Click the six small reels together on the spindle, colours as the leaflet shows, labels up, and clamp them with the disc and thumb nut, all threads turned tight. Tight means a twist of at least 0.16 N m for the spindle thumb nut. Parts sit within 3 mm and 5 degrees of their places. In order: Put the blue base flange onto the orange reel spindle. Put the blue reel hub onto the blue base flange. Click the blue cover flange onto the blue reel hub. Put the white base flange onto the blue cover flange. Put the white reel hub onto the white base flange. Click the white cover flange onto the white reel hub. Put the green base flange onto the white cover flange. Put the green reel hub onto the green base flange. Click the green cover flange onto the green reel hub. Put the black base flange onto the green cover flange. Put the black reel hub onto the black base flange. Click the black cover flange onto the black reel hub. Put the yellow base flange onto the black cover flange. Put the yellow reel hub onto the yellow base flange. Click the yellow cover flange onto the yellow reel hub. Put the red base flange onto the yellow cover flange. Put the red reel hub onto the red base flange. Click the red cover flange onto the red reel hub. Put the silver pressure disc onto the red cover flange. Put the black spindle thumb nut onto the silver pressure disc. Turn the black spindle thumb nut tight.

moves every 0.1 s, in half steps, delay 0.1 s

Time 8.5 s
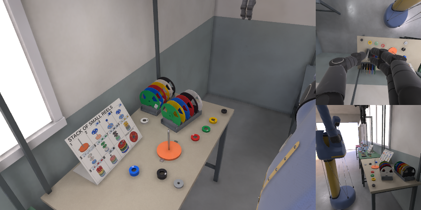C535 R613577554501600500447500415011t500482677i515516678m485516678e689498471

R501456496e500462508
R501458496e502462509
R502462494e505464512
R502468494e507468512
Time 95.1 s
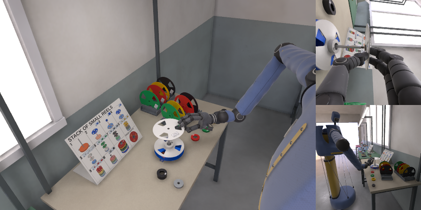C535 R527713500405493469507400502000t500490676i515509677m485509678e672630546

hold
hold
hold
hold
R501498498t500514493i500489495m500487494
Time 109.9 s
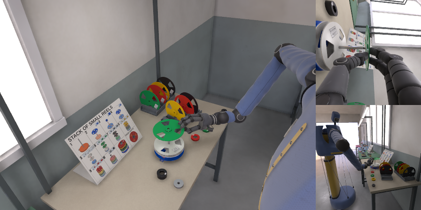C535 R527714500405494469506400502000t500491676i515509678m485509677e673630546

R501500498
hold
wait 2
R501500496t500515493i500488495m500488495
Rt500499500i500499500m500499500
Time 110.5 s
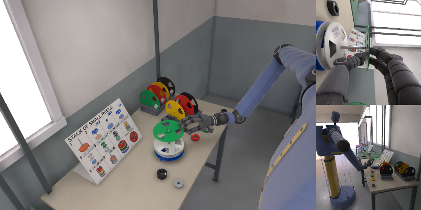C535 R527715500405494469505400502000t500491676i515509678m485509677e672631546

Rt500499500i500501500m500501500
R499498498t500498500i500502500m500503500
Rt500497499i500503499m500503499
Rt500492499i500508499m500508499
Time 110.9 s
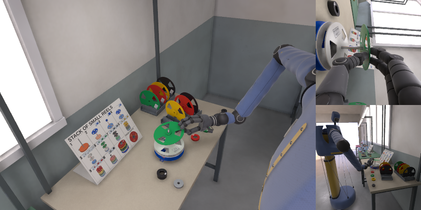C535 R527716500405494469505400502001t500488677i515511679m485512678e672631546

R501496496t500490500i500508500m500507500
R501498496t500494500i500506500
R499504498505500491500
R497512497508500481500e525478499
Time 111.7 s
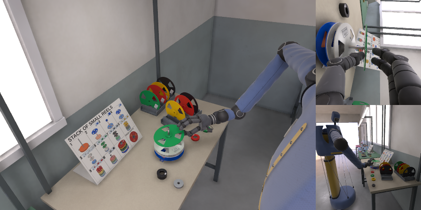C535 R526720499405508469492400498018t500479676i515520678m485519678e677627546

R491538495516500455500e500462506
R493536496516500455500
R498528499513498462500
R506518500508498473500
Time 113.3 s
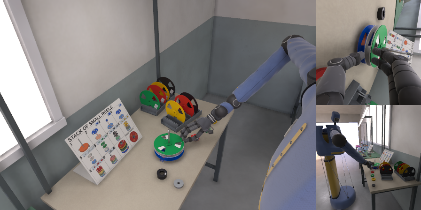C535 R533740502420553474450415483018t500479677i515520678m485519678e679619546

hold
R510480501t500496500i500504500m500505500
R524464505t500487500i500513500m500513500
R534454510501498498500t500480500i500520500m500521500
R538456513504496495500t500479500i500521500m500521500
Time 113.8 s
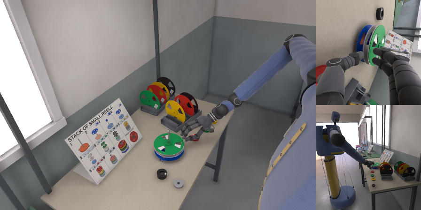C535 R535737503419553474449415483028t500474677i515524678m485524678e684617545

R541468525510492486500
R545484537516486474500
R554498550524480461500i500503500
R560504558528474454500
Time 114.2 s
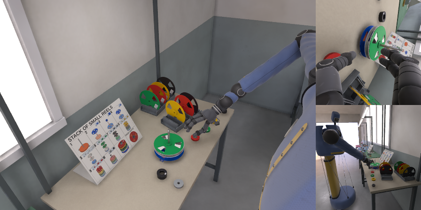C535 R544731508427562473443422475068t500454677i515544678m485544678e694611542

R565508563531472451500
R565508563533472447500e452480521
R565510563535472446500e427480528
R561508560535472446500e416480531
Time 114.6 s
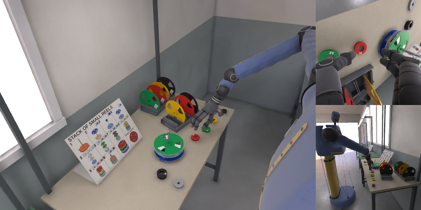C535 R558734521455587478429451449070t500453677i515545678m485545678e692607543

R557510555531474451500e410484529
R549508546525478457500
R536506534520484466500
R523502521516490475500
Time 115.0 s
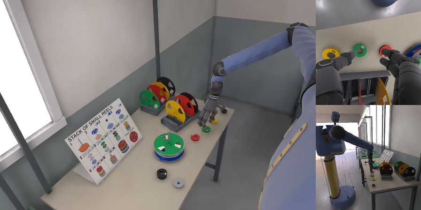C535 R571736533488599493431487429070t500453677i515545678m485545678e678603548

R512500508
hold
hold
R501498498
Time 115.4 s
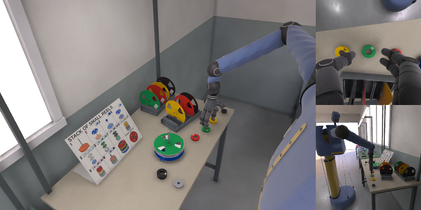C535 R575737537498600499433498426070t500453677i515545678m485545678e672602549

hold
hold
hold
R496512499
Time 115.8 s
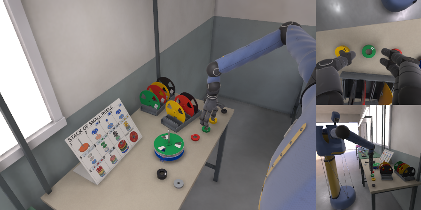C535 R574737537499600499433499426070t500453677i515545678m485545678e671602550

R491528503
R488542507
R488544507
R493540504
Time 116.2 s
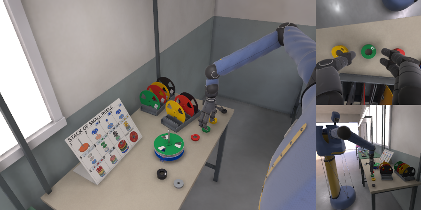C535 R573743538499600499433499426070t500453677i515545678m485545678e667604550

R496532501502498501500
R501526498
R501522496e489508501
R501512496e491500502
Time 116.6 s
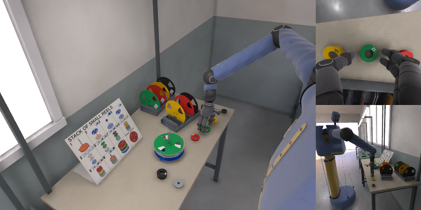C535 R572751539500600499434499425070t500453677i515545678m485545678e663607551

Re496498501
hold
R501502498
Rt500504500i500496500m500496500
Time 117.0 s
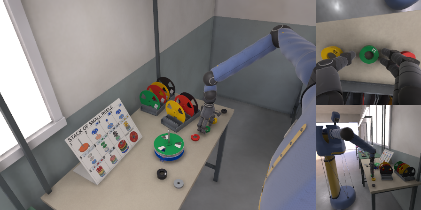C535 R572752539500600500434500425070t500453677i515545678m485545678e662607551

Rt500512500i500488500m500488500
hold
Rt500512500i500489500m500489500
Rt500505500i500495500m500495500
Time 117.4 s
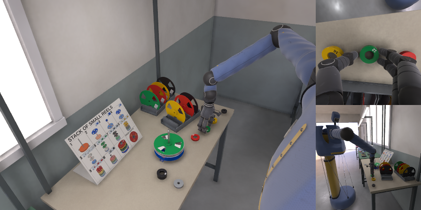C535 R572752539500600500434500425053t500460677i515536678m485535678e662607551

Rt500505500i500496500m500497500
Rt500506499
Rt500511498i500494499m500494499
Rt500516496i500491498m500491498
Ri500491498m500491498
Ri500489498m500489498
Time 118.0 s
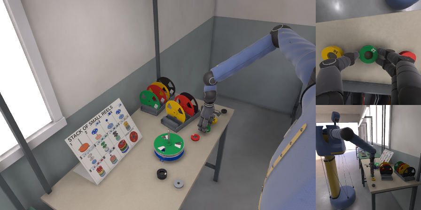C535 R572752539500600500434500425047t500463676i515533678m485532678e662607551

hold
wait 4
R501500496
R501482496
R499464496
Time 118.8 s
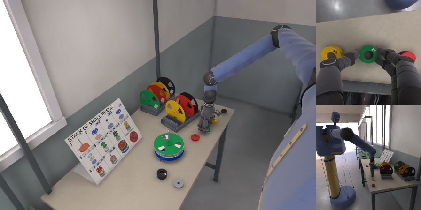C535 R572752539500600500434500425046t500464676i515533678m485532678e662607551

R499452498
R501456496
R501472496
hold
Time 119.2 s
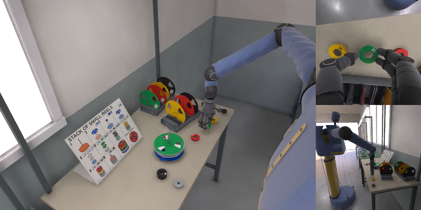C535 R572744539499600500434499425046t500464676i515533678m485532678e666604551

hold
hold
R501496498
hold
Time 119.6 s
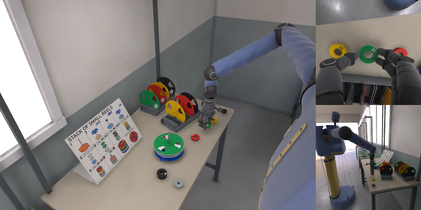C535 R572743539500600499434499425046t500464676i515533678m485532678e666604551

hold
hold
R497478495
R491460489500498500500
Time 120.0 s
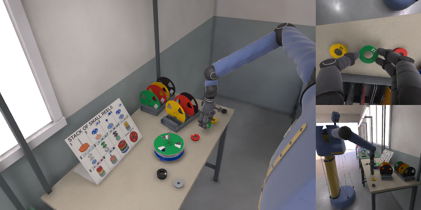C535 R572743539500600499434499425046t500464676i515533678m485532678e666604551

R470446474500492500500
R447440459500486500500
R424434446500480500500
R415434437500476500500
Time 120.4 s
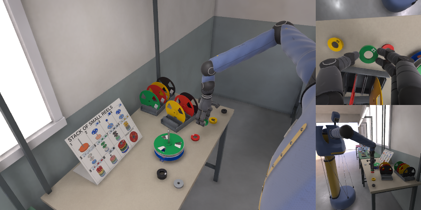C535 R564732533499600499439499421046t500464676i515533678m485532678e663602551

R407432433500474500500
R407434433498474499500e396458504
R406436430498474499500e392456499
R406436430500474500500e393460495
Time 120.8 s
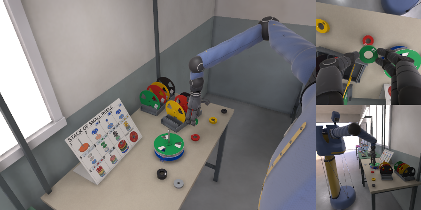C535 R547720522499600499453499412046t500464676i515533678m485532678e643596553

R409440429500474500500e398474490
R404436430500474500500e392466484
R406450430500474500500e391474480
R407456433500474500500e396474477
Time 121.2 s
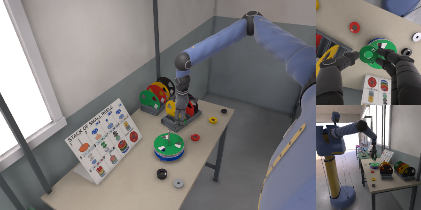C535 R524706506499600499473499404046t500464676i515533678m485532678e620587551

R420472440500478500500e402458471
R439490453501484498500e417460471
R464516473e449492483
R486544485499496502500e475524494
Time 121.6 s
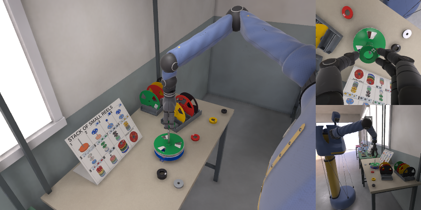C535 R508702495501600499487500401046t500464676i515533678m485532678e598579545

R499572496e489548503
R501584498e487554502
R501590496e484556499
R499584496e489558501
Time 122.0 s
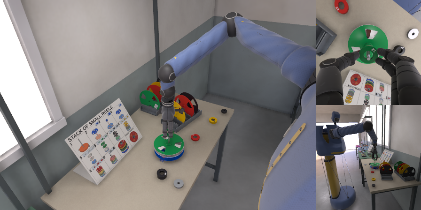C535 R507718494500600499488499401046t500464676i515533678m485532678e593586544

R501566496e499560504
R502544499e503546503
R504522499e504528501
R503506497
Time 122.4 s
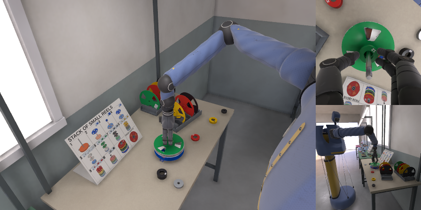C535 R507730494500600499488499401046t500464676i515533678m485532678e590596544

hold
hold
hold
R499504498t500519495i500484495m500484495
R499510498t500521495i500483495m500483495
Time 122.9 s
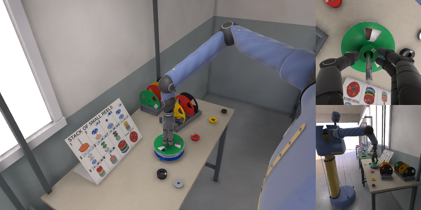C535 R507731494500600499488499401046t500464676i515533678m485532678e591597544

R501514498t500522494i500482495
R501510498
R501510498
R499510498t500521494i500483495
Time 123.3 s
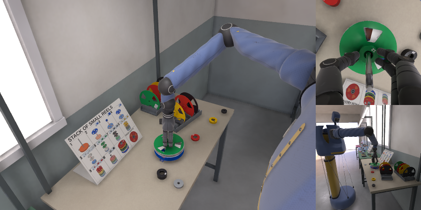C535 R507734494500600499488499401045t500464676i515532678m485531678e590599544

R501510496
R501514496
hold
Rt500523494i500483496
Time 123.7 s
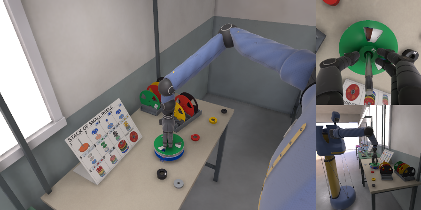C535 R507735494500600500488500401045t500464676i515532677m485531678e590600543

hold
hold
R501504498498500499500t500512497i500491498m500491498
R501498498t500499500i500499500m500499500
R501496496t500498500i500501500m500501500
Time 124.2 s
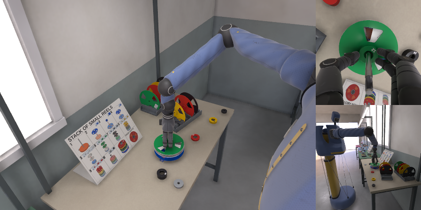C535 R507735494500600500488500401045t500464676i515532678m485531678e589600543

Rt500497500i500502500m500502500
Rt500497500i500504500m500504500
Rt500495500i500507500m500509500
Rt500494500
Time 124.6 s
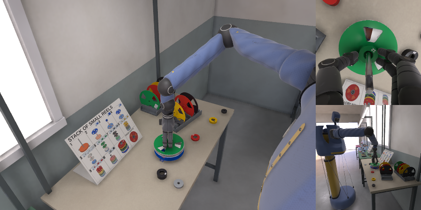C535 R507735494500600499488499401052t500460676i515535678m485534678e590600544

R501494498t500498500i500504500
R501478498
R501458498t500504500i500496500m500496500
R501430498t500512500i500488500m500488500e513462504
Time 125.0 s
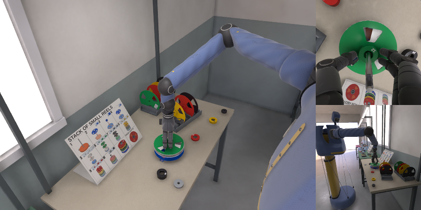C535 R507734494500600499488499401062t500456676i515541678m485541678e590599544

R501408496e512444502
R501394496t500511500i500489500m500488500
R501392496t500503500i500498500m500498500
R499412502t500512497i500491498m500491498
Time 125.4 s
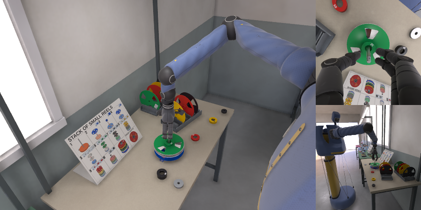C535 R507716494499600499488499401038t500468676i515529678m485529678e594589544

R499434510502502501500t500506500i500494500m500494500
R498460533502506507500t500510501i500490501m500490501e537482509
R495476559504510514500t500505499i500496499m500496499
R494486588506512521500t500518493i500485495m500485495
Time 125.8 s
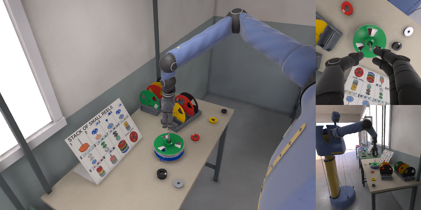C535 R507702498497600500486500401021t500477676i515521678m485521678e599581545

R493492607507516525500t500501500i500499500m500499500
R492498617508518528500t500507498i500494499m500494499e598526523
R492500619510518528500t500494504i500504503m500504503e597522519
R491502620510518528500t500502500i500498500m500498500e592530515
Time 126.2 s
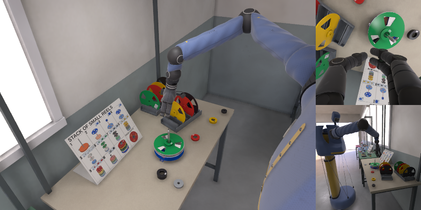C535 R505701516484599505477501403005t500486673i515514676m485514676e617584550

R490502618510518530500t500494503i500503502m500503502e590538512
R491502620510518530500t500496502e585538509
R493504621510518530500e580534505
R491504620510518530500e572538503
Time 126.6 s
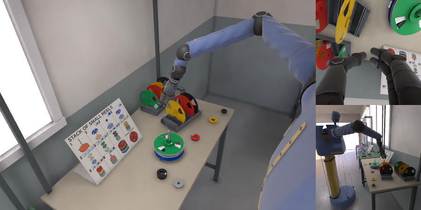C535 R502702545464592515463501407010t500483676i515515678m485515678e634590552

R490500616512516531500i500501500e562534502
R492502602510514528500e552532501
R495502586508514523500e540526497
R496500563507510519500
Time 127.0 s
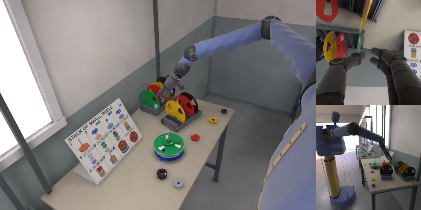C535 R500703570450583525452498412012t500482677i515516678m485516678e647595553

R497498539504506514500
R497496518
hold
hold
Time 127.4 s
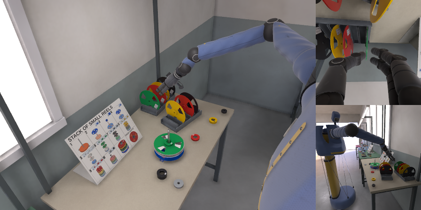C535 R499703581444577530448496415012t500482677i515516678m485516678e651598553

R501498496502500501500
hold
hold
hold
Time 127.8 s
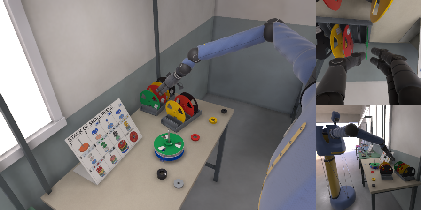C535 R499703581444577531448496415012t500482677i515516678m485516678e651598553

R491510503
R481524509
R473536515502500499500
R472540517
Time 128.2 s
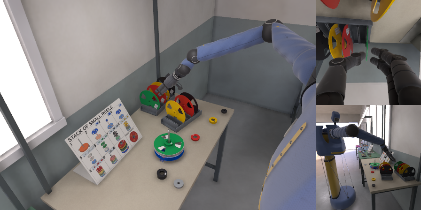C535 R497706582444577531448496415012t500482677i515516678m485516678e648599553

R475536515
R480526511
R485518508e473508500
R488516507
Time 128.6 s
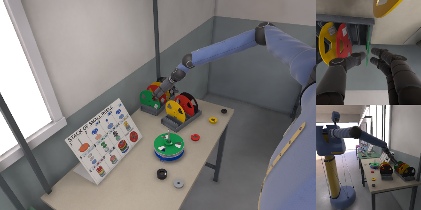C535 R491714586444577531448497414012t500482677i515516678m485516678e641603553

R491508502
R498502499
hold
hold
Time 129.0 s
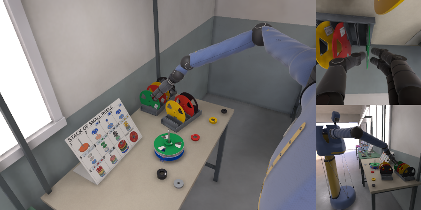C535 R489717587444577531448497414012t500482677i515516678m485516678e637603553

R501498498t500504500i500496500m500495500
R499500498t500505500i500495500
Rt500505500i500495500m500494500
Rt500505500i500495500m500494500
Rt500505500i500495500
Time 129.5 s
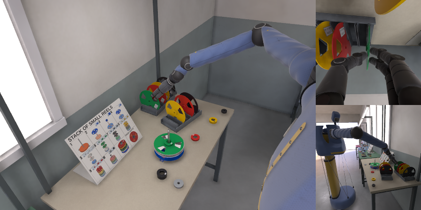C535 R489717587444577531448497415003t500486677i515512678m485511678e637604553

Rt500505498i500497499m500496498
Rt500516491i500489494m500487493
R501494498t500525485i500481490m500479489
R504478495t500528484i500479489m500477488
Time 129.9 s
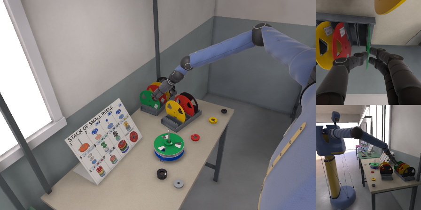C535 R489717587444577531448497415000t500489676i515510678m485509678e637604553

R509458490i500479489
R519434485
R525416480
R532398476m500477488e544462499
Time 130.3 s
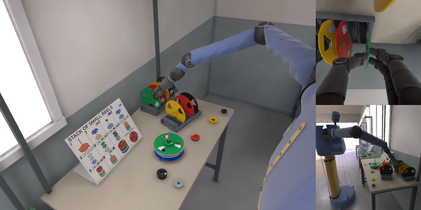C535 R491710586444577531448497415000t500490676i515509677m485509678e642601553

R535388473
R536384471
R533394472
R529416473498500501500e539480495
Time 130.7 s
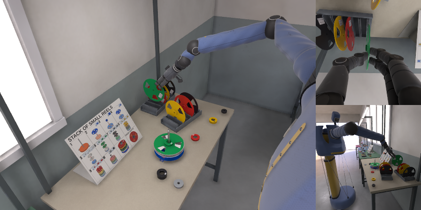C535 R498689581444576532448497415000t500490676i515509677m485509678e653594552

R524442470493500504500e537486494
R523468457483500509500
R527490439472500517500
R533508418461498526500
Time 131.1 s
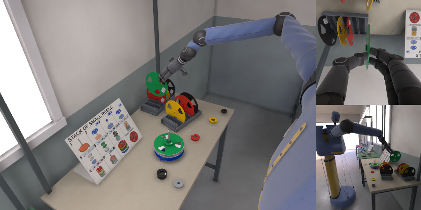C535 R504676574441576527448490415000t500490676i515509677m485509678e662591551

R537520405451498531500
R537526396448498535500
R537528392445498536500
R537532390445496536500
